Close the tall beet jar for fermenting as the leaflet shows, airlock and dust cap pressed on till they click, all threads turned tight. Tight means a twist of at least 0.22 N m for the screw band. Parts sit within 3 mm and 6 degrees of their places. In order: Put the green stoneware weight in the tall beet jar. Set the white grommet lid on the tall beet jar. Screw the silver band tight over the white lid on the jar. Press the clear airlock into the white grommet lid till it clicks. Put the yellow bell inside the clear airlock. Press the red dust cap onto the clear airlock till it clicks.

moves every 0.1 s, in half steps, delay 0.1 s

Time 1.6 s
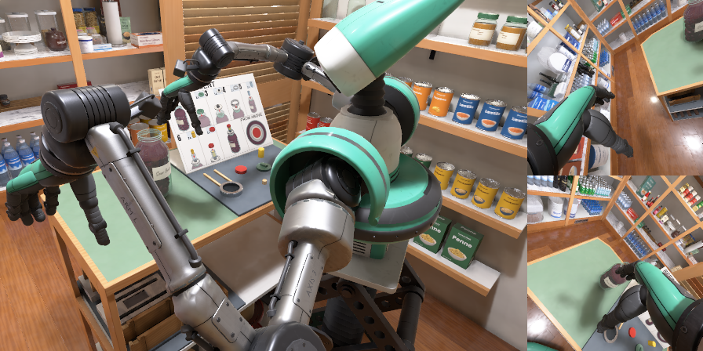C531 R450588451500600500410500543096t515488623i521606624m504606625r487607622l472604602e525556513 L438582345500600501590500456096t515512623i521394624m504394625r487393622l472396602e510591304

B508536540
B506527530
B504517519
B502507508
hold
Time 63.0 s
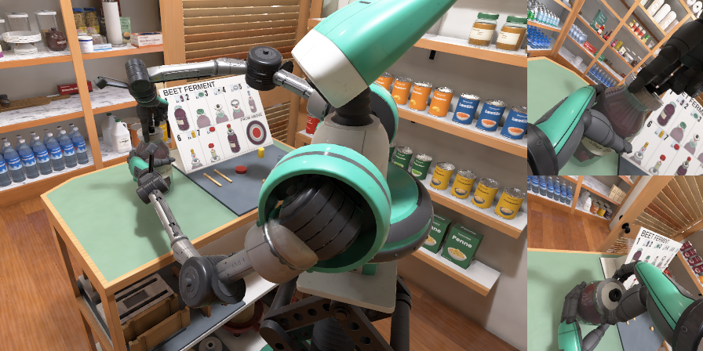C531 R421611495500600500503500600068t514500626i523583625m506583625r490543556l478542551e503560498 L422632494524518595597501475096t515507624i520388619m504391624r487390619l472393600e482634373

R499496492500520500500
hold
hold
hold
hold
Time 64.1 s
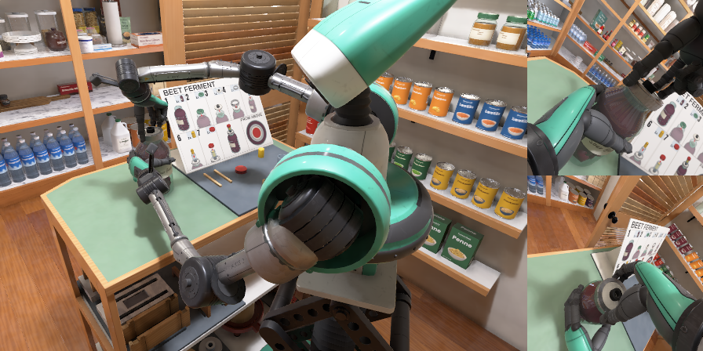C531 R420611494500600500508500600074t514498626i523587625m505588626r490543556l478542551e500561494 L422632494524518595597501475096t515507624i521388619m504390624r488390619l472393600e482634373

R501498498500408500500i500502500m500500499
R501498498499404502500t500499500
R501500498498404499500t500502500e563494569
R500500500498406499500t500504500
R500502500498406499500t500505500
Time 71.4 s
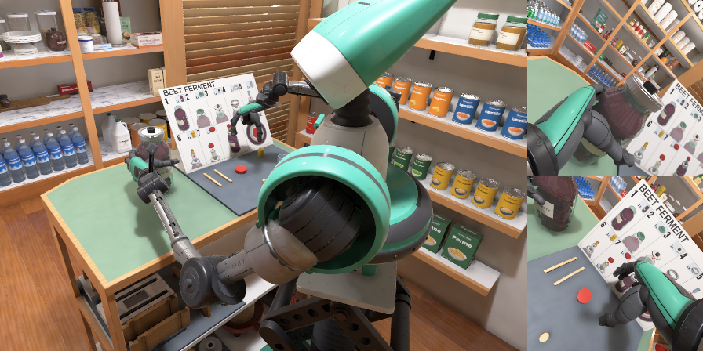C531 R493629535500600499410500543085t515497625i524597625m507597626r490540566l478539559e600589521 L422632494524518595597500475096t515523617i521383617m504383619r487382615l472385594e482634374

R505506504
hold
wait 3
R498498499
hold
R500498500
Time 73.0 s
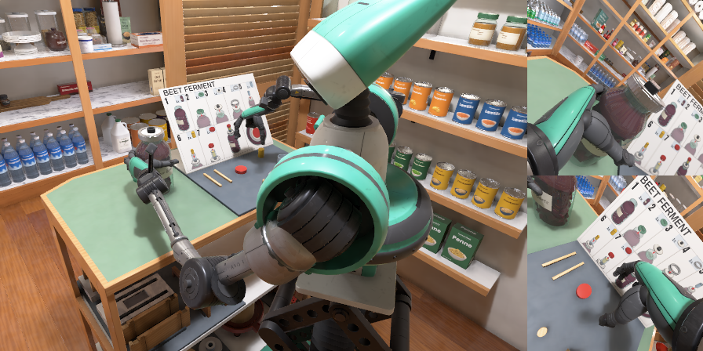C531 R495631536500600499410500544085t515497625i524597625m507597626r490540566l478539559e603589518 L422632494524518595597500475096t515523617i521383617m504383619r487382615l472385594e482634373

L484500491500494500500 B497510485
L480498490500494500500 B497511483
L477498487500492500500 B497512481
L476500489500492500500 B496513479
L476500489502490501500 B496514478
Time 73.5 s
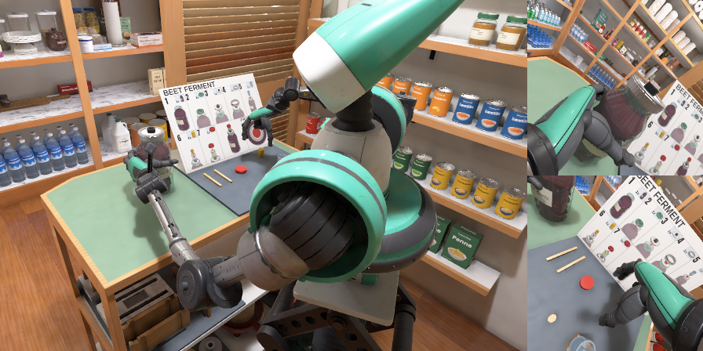C531 R503630533500600499413500549085t515497625i524597625m507597626r490540566l478539559e609589508 L421632494524518595597500476096t515523617i521383617m504383619r487382615l472385594e481635372

L475498486502490501500 B496515477
L474500485500490500500 B496515476
L473500487500490500500 B496515477
L474500488500490500500 B496514478
L477498490500492500500 B496514479
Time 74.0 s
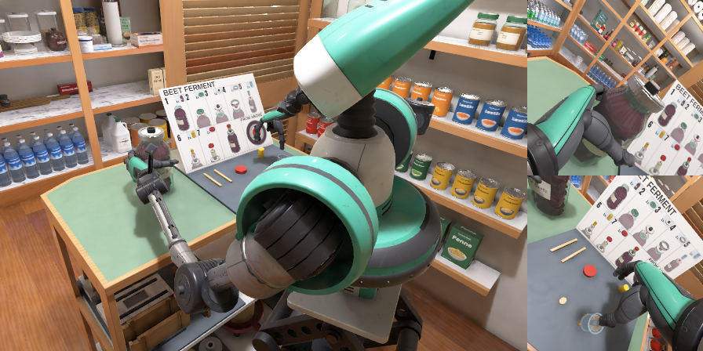C531 R513630529500600499417500556085t515497625i524597625m507597626r490540566l478539559e617589495 L421632494524518596597500476096t515523617i521383617m504383619r487382615l472385594e480636372

L479498489500492500500 B496513480
L480500490500492500500 B497511482
L482500491500494500500 B497509485
L485500496500496500500 B498508488
L490500497500496500500 B498507490
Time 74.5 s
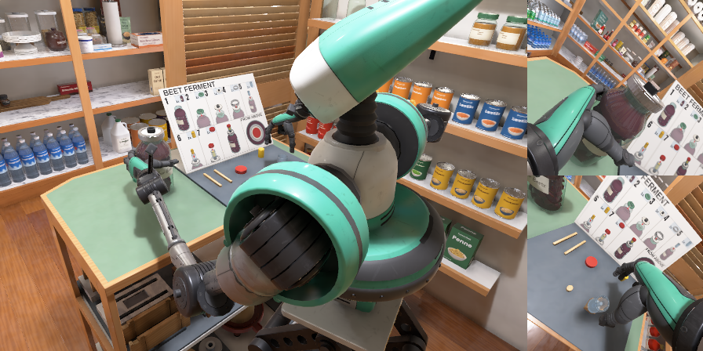C531 R521630525500600500421500561085t515497625i524597625m507597626r490540566l478539559e622589486 L422632494524517596597500476096t515523617i521383617m504383619r487382615l472385594e479636371

L492500497 B499505493
hold
hold
hold
hold
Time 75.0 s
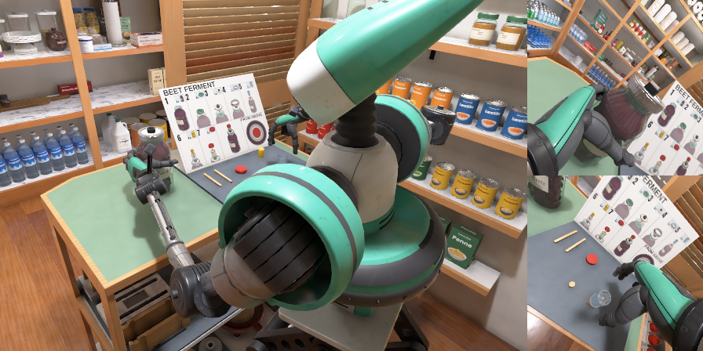C531 R523630523500600500422500563085t515497625i524597625m507597626r490540566l478539559e623589483 L421632494524517595597500475096t515523617i521383617m504383619r487382615l472385594e478636370

hold
hold
R502520501t500503500i500497500m499497500
R502542504t500508500i500491500m499492500
R502554504t500511500i500488500m500489500
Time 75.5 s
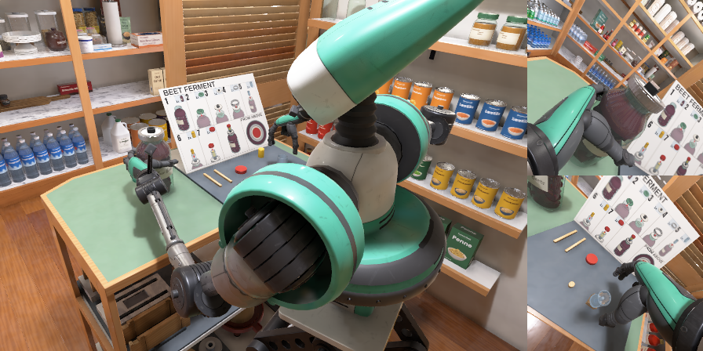C531 R523632524500600500422500563084t515498625i524596625m507597626r490540566l478539559e623589483 L421632494524517595597500475096t515523617i521383617m504383619r487382615l472385594e478636370

R502554501t500511500i500489500m500489500
R500546500t500510500i500495500m500489500
R498534499i499497500m500496499r500500499e500506500
R500520500t500499500i500498500m500498500r500499500e500504500
R500506500t500502500i500496500m500498500r500500501e500500500
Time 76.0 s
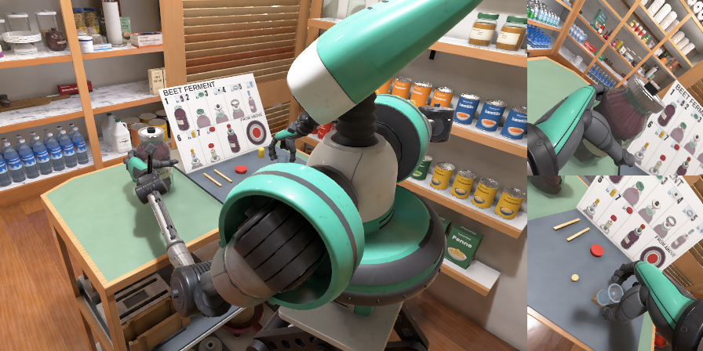C531 R523645524500600499422500563055t515513625i524583626m506581626r490540566l478539559e623588483 L421632494524517595597500475096t515523617i521383617m504383619r487382615l472385594e478636370

Rt500509499i500495500m500493499r500500499l501501499
Rt500501500i500498500m500498500r500501500l501500500
Rt500505499i500496499m500497499
Rt500497500i500501500m500503500r500500501l500500501
R502500501i500501500m500502500
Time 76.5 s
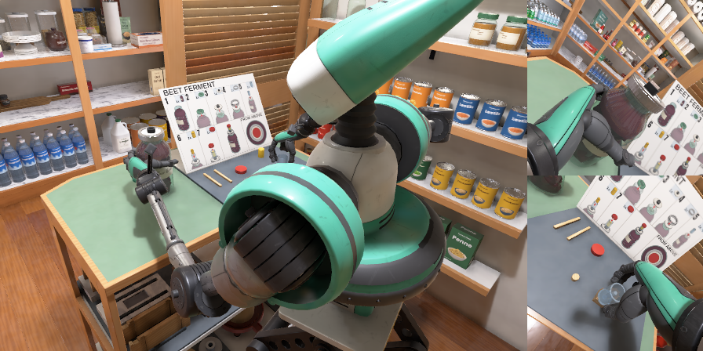C531 R523646524500600499422500563045t515517624i524577625m506577625r490541566l479539559e623588483 L421632494524517595597500475096t515523617i521383617m504383619r487382615l472385594e478636370

hold
hold
R501498498t500499500
hold
hold
R500500500t500505500i500495500m500495500 Lt500495502i500503502m500505503r500506503l500504504
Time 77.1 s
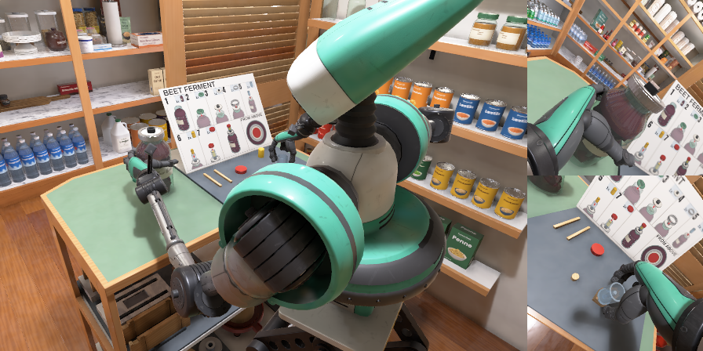C531 R524646524500600499422500563050t515515624i524579625m506579625r490540566l479539560e623588483 L421632494524517595597500475096t515523617i521383617m504383619r487382615l472385594e478636370

hold
Rt500505500i500495500 Lt500495502i500503502m500505503r500505503l500504504
Rt500504500i500495500m500495500 Lt500498501i500503502m500505503r500504503l500505503
Rt500504500i500495500 Li500503502m500504503r500504502
Ri500495500m500495500 Lt500500501i500503503m500505503r500505503l500506504
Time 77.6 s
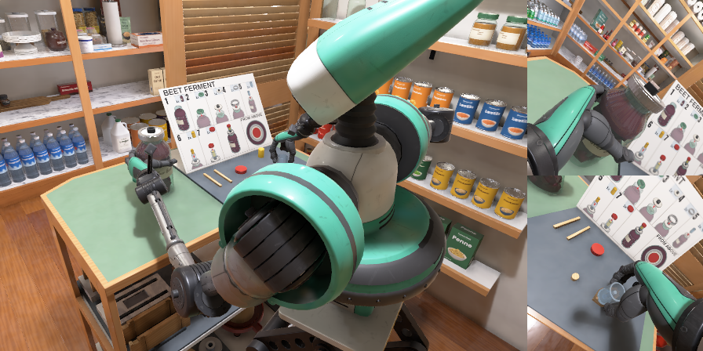C531 R524646524500600499422500563036t515521624i524572625m506572625r490540566l479539560e623588483 L421632494524517595597500475096t515518620i521388620m504390623r487390620l473394601e478636370

Rt500504500i500495500m500495500 Lt500499501i500502501m500505502r500505502l499505503
Rt500499500i500495500 Lt500496502i500499499m500506501r500504501l499505503
Ri500499500m500496500 Lt500495503m500501500r500505500
Rm500496500 Lt500495503r500499500l500497498
Ri500501500m500496500 Lt500496502r500499500
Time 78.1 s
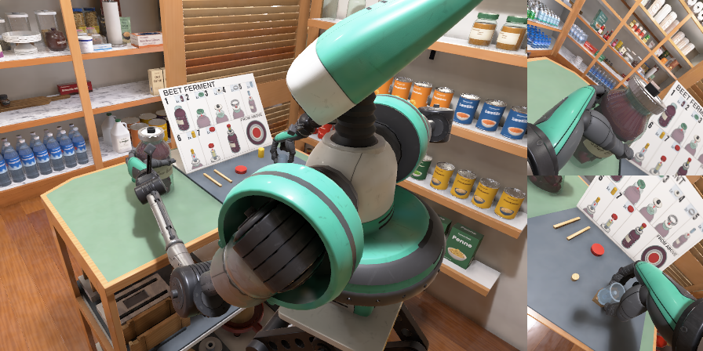C531 R523646524500600499422500563032t515520624i524568626m506566625r490540566l479539560e623588483 L421632494524517595597500476096t515515622i521387620m504393625r488394621l472399604e478636370

Rm500495500 Lt500494502i500503501m500502500r500501501l500498499
Rt500508499i499496499m500498499r500500499l500500499 Lt501481504i500509503m500506501
Rt501516497i499492498m500495498r500500497l500500497 Lt501469504i499514504m500511501r500504501l499500500
Rt501517497i499492498m500495497l501500497 Lt501468503i499514504m500512501r500506502l499503501
Rt501518496i499491498m500493497r500500497 Lt500472503m500514502r500507502l500501501
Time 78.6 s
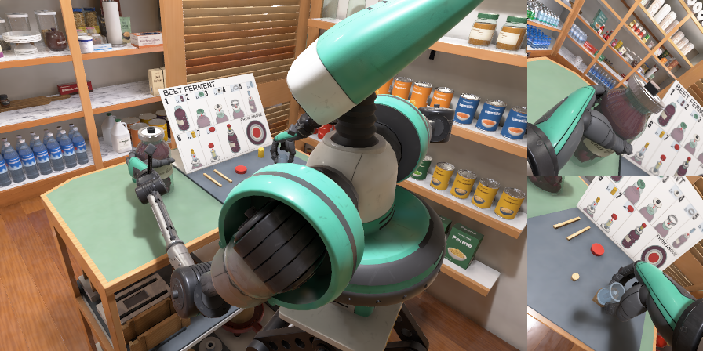C531 R524646524500600499422500563029t515522624i524567625m506565625r490540565l479539558e623588483 L421632493524517595597500475096t515508624i521391621m504392624r487392621l472397603e478636370

R500492500t502520495i499490497m499491496r500500497l501501497 Li500513504r501508502l500498499
R500478500t502521494i498489497 Ll501497498
R500466500t503522494i498487497m499489496r500500497 Ll500499499
R500460500r500500497l500500498 Lr500507502l500502501
R499452502l500500498
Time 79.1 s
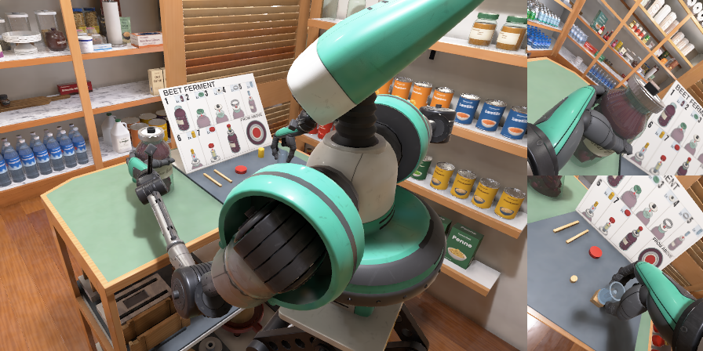C531 R524640524500600500422500563027t515523624i524567626m506564625r490540561l479540555e624588482 L421632493524517596597501476096t515509624i521391621m504392625r488393621l473397603e478636370

R497440500t502522494r500501497l500500498e495504504
R491424498e490502510 Li500512503r500508502l499499499
R484408495l500501498e480492520
R473402492t503524493r499501499e473484529
R461402488t503527492i498485495m500488495r499501499
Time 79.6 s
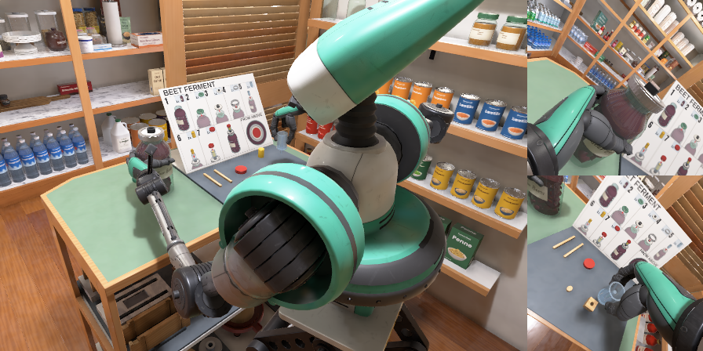C531 R520618523499600500422500563027t514523624i524567626m506564625r490541557l479541551e620587486 L421632493524517596597501476096t515509624i521392621m504393625r487393622l472397603e478636370

R447410484t503525493i498486496m500489496l500501499
R433418482t502522494i499487496m500490496r500501499
R423430479
R414444474r500501499
R408456472
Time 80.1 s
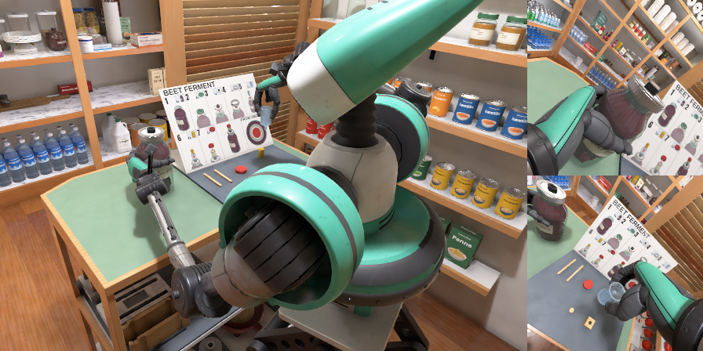C531 R505599519500600499422500563027t514523624i525566626m506563625r490542556l478542551e607578496 L421632493524518596597501476096t515509624i521392621m504393625r487393622l472397603e478636370

R402468470e412444526
R400476469t504524493
R399480471502500501500t504527492i497486496m500488495
R397484469t505530490i497484495m500487494 Lt499473503r501508502
R397484469t505532490m499486494
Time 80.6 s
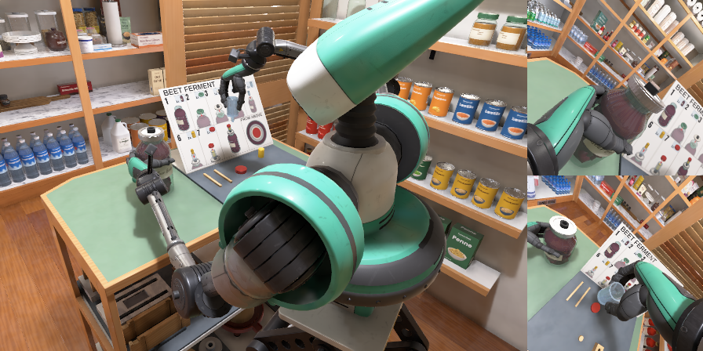C531 R475591510500600499422501563027t514523624i524567626m506563625r490543556l478542550e578561503 L421632493524518596597501476096t515509623i521392621m504393625r487393622l472397603e478636370

R399484471502502501500
R399486471t504531489i497483494
R397486469502500501500e404470474
R397484469
R399484471
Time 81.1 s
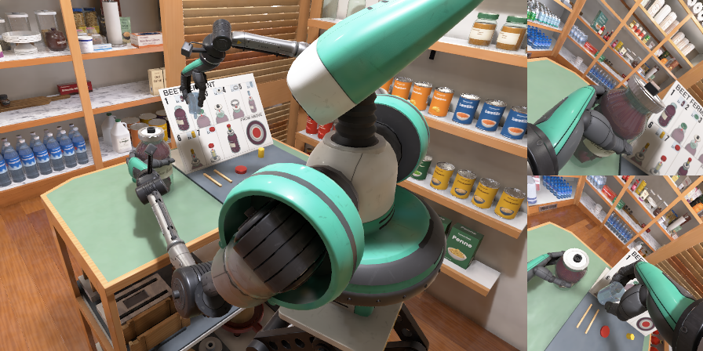C531 R448587502501600500423501563027t514524624i523567626m505563625r490543556l478542550e551553498 L421632493524518596597501476096t515509623i521392621m504393625r488393622l472397603e478636370

R399486471
R403488471
R411494475
R431506482
R453520489
